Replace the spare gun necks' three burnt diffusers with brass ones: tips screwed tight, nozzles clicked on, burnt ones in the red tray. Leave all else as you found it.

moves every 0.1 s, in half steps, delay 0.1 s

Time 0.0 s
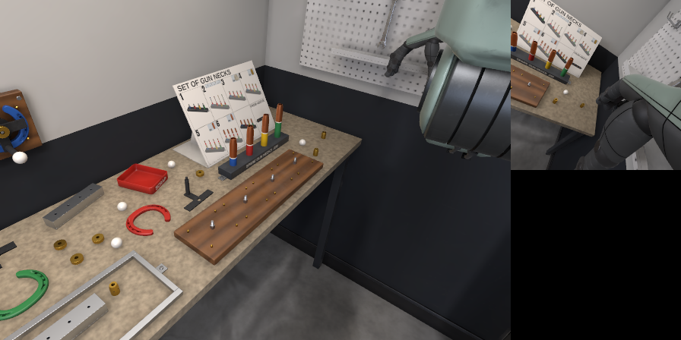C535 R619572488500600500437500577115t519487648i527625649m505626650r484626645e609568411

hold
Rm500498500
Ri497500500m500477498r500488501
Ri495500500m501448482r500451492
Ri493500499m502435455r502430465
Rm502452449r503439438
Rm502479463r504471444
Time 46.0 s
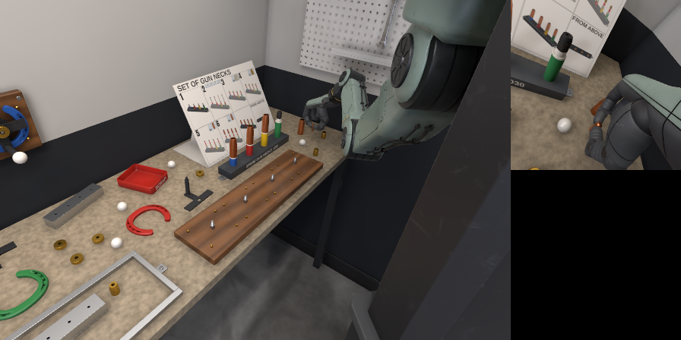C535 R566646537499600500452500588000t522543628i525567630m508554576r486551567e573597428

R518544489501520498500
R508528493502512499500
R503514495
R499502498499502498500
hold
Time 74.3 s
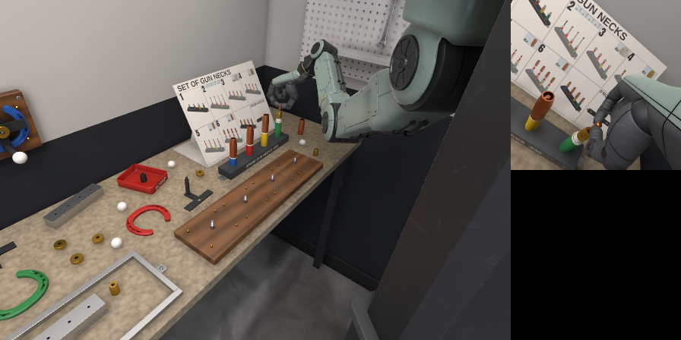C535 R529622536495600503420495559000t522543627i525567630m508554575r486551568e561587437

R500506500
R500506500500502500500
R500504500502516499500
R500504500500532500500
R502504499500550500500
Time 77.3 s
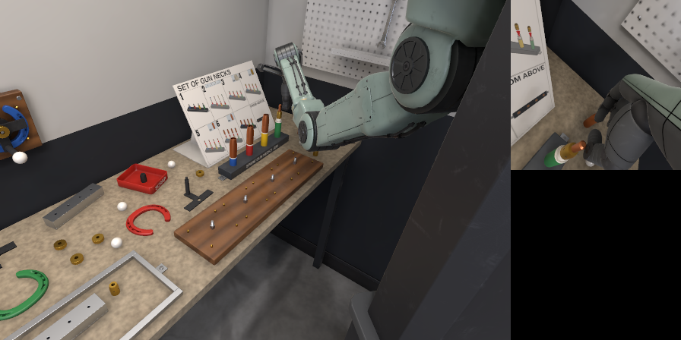C535 R538625543500600499546501589006t522538629i524574631m508553587r486549577e545589433

R471498502502486499500m500500502
R478498490502486499500m500500502
R481500485500488500500t504498501m500500501
R480500483500488500500t505497501
R484500482500488500500
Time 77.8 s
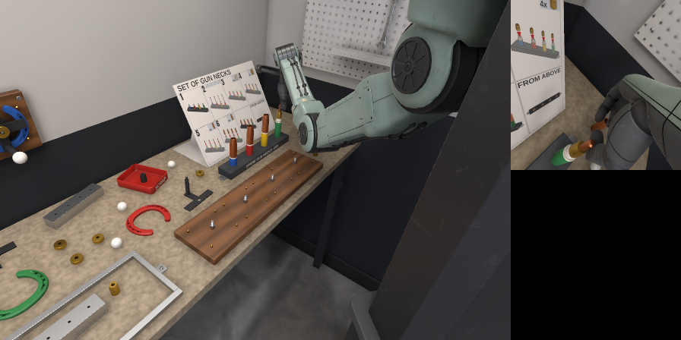C535 R534624542500600500535500593005t519540628i524575631m508553589r486549579e545591432

R486500479500488500500t506497501
R490500480500488500500t506496501
R497498482500488500500t506496501
R505498488500488500500
R514500498499486498500t504496501
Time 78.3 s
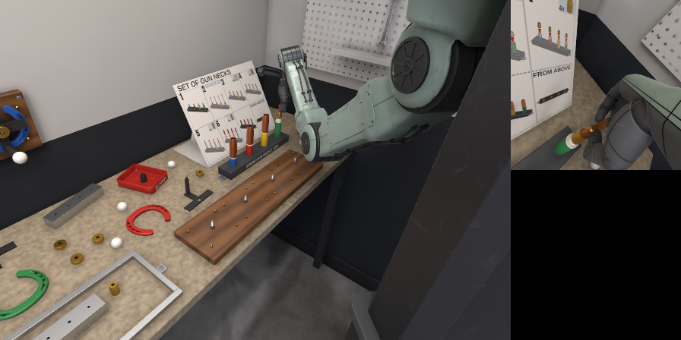C535 R533624538499600500524500597006t523538628i524575631m508553590r486549579e547596428

R515500516499486498500
R511500532500488500500t499500500
R501500539500488500500t497502500r500500501
R493500533500488500500
R478500519500488500500t498502500
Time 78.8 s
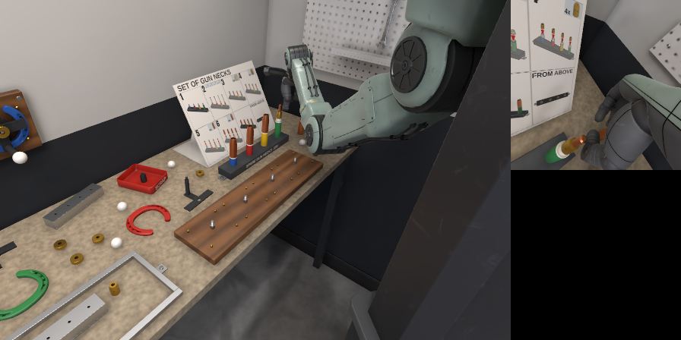C535 R535625544500600500511500599008t524537629i524575631m508553590r486549580e550592432

R468500505502486501500
R475500493502486501500
R483498484500488500500
R486500479500488500500
R487500477500486500500
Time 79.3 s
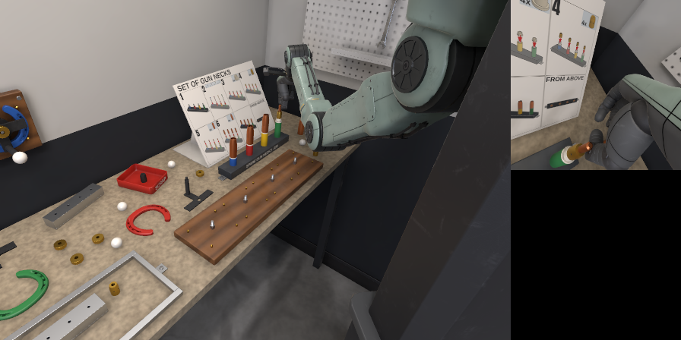C535 R531624544500600500497500600005t520540628i524575631m508553590r486549580e550592432

R493500477500488500500t504498500
R495500476500488500500t505496501
R498500480500488500500
R504500484500488500500t506495501
R510500493500488500500t505495501
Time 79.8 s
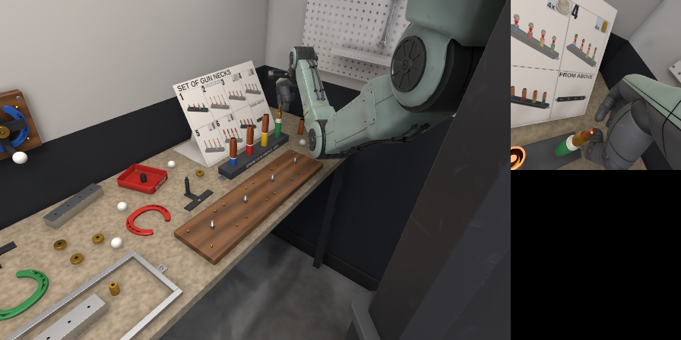C535 R531624540500600500485500599005t521540628i524575631m508553590r486549580e552595430

R514500504500488500500t504496501
R508500521500486500500
R497500532499486498500t499500500
R487498535500488500500t497502500
R479500527500488500500
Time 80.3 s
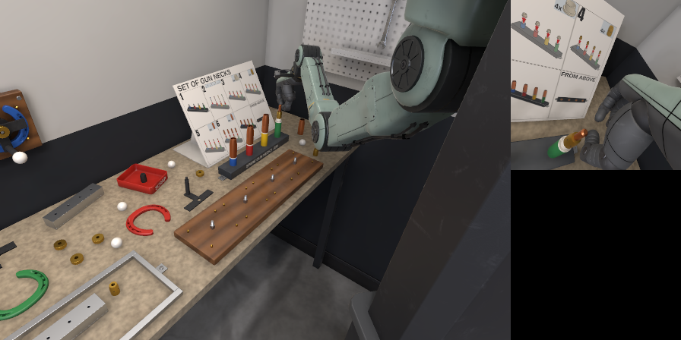C535 R531625545500600500471500596008t524536629i524575631m508553590r486549580e554589435

R472500510500488500500t498502500
R467498493502486499500
R479498483502486499500
R489500478501488502500
R497500476501488502500t504499500
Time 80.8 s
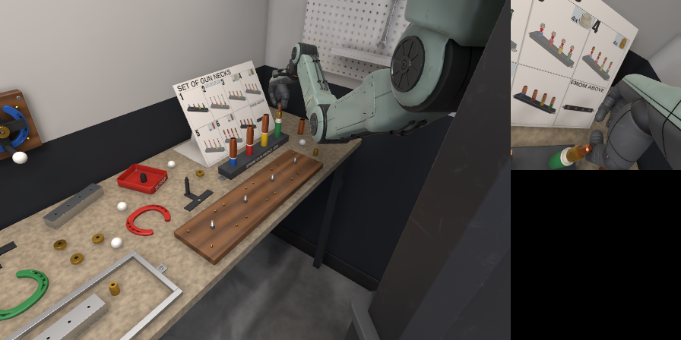C535 R527624545500600500459500591005t519539628i524575631m508553590r486549580e553588436

R499500475500488500500
R502500477500488500500t505498501
R504500478500488500500t506496501
R507498481499488498500
R511498486500486500500t506495502
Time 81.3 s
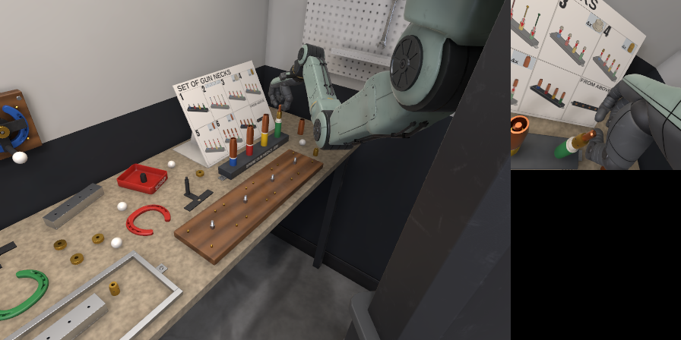C535 R529624541500600501448500585004t521540628i524575631m508553590r486549580e556590434

R512500497498486501500
R511500509498488501500
R498500523500488500500
R484500530502488499500t499500500
R472498525502488499500t497501499
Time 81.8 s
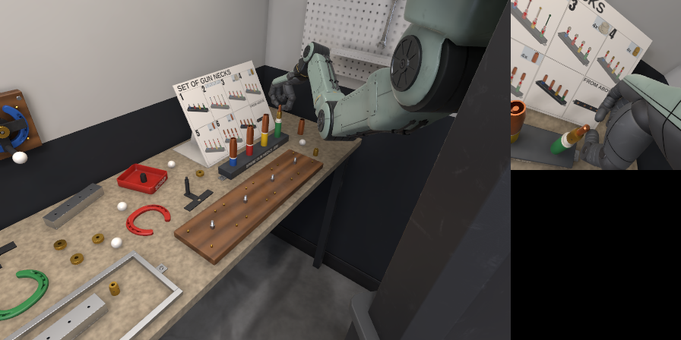C535 R529625543500600500438500579008t526536630i524575631m508553590r486549580e558586438

R469498515500488500500t497502499
R470498496500486500500
R474500483500488500500t499501500
R483502484500492500500
hold
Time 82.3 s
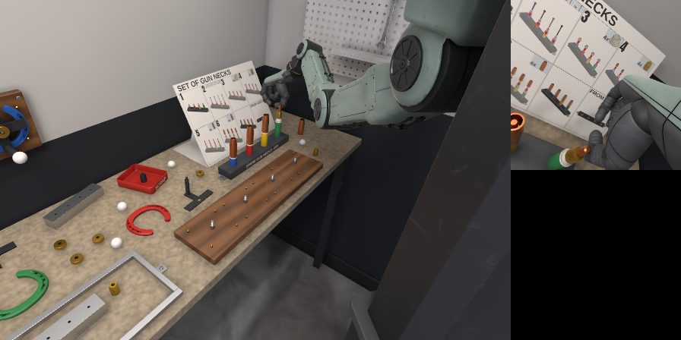C535 R522624544500600500429500571006t519538629i524575631m508553590r486549580e555580442

Rt504500500
hold
R496500493t505500500
R499500488502496499500t506500500
R503500480502492499500
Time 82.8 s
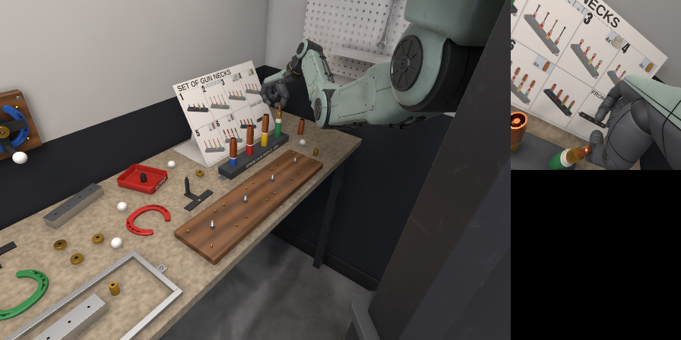C535 R523624544500600500427500569005t519539628i524575631m508553590r486549580e555580442

R506502477500490500500t507499501
R508500477500488500500t507498501
R510500478500488500500
R513500480500490500500t508496501
R514500483500490500500t508495502
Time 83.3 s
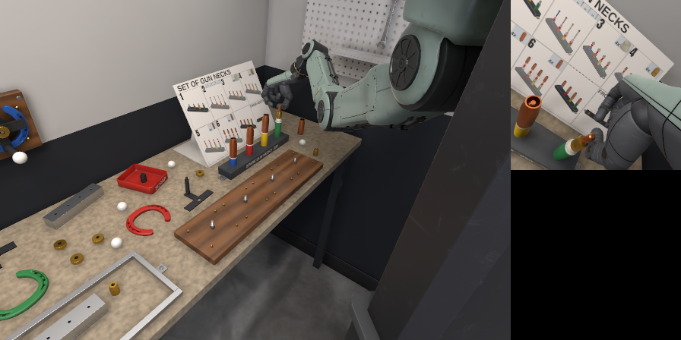C535 R526624541500600500419500559003t521541628i524575631m508553590r486549580e558581441

R513500488500488500500t508494502
R514500483500488500500
R515500479499488498500t506494502
R506494477500488500500
R499488482500486500500t498500500
